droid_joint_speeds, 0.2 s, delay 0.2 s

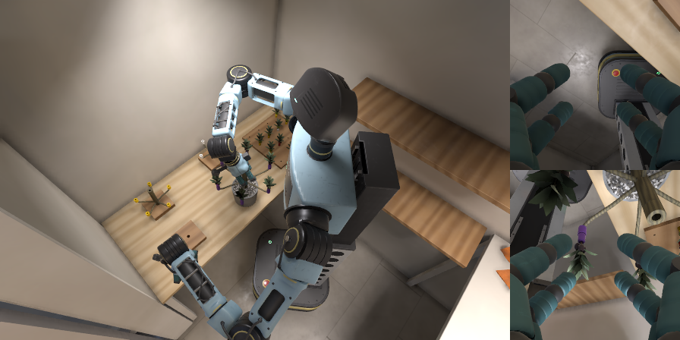R joints 88 32 -91 124 107 -98 157, 263 -89 317, -33 -17 -93, 45 -89 0, 35, tips 19 -25 131, 19 25 131, -19 25 131, -19 -25 131. L joints 31 49 -41 110 57 -99 132, 431 245 194, 0 0 -100, 0 -100 0, 39, tips 19 27 131, 19 -28 131, -19 -28 131, -19 28 131. Torso joints 771. Base. Camera 180 474 1201, 5 -55 -83, -99 -11 1

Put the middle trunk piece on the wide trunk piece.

[0.07, 0.06, -0.04, -0.46, -0.37, 0.15, -0.44, 0.69, 0.000, 0.000, 0.000, 0.000, 0.000, 0.000, 0.000, 0.000, 0.000, 0.000, 0.000, 0.000, 0.00, 0.00, 0.00, 0.00, 0.00, 0.00, 0.00, 0.65, 0.000, 0.000, 0.000, 0.000, 0.000, 0.000, 0.000, 0.000, 0.000, 0.000, 0.000, 0.000, -0.001, 0.000, 0.000, 0.00]
